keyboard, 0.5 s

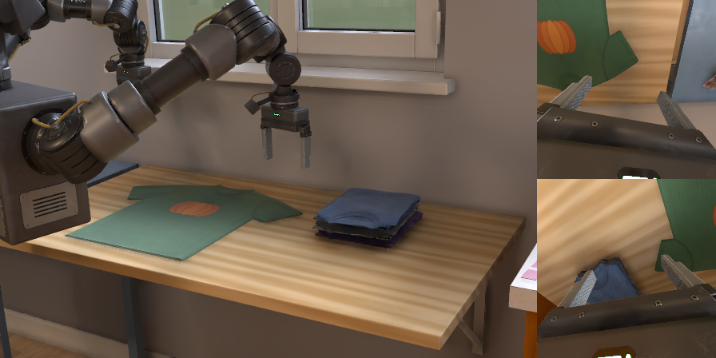R 22 467 1659, 0 100 0, -69 0 72, 110. L -386 421 2069, 0 100 0, -69 0 72, 110. Base. Camera 662, -1 30 95, 100 4 0

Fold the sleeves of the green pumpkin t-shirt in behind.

R> d1 s2 L> d2 s1 B 0 0 -12.3
